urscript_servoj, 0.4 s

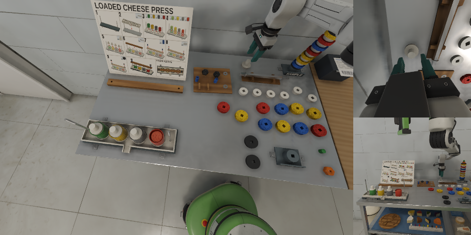R joints 62 77 -102 37 -88 72 -98, 828 -406 77, 0 0 -100, -96 27 0, 46. Torso joints 489. Base. Head -24 69. Camera 493 172 584, 33 -15 -93, -41 -91 0
servoj([1.0849, 1.3479, -1.7848, 0.6452, -1.5424, 1.2646, -1.7142])
rq_move(131)
set_torso([0.489])
set_base([0.000, 0.000, 0.0000])
set_head([-0.4193, 1.1996])

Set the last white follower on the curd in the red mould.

servoj([1.0336, 1.2973, -1.7806, 0.5303, -1.5384, 1.2287, -1.7735])
set_base([0.000, 0.000, 0.0001])
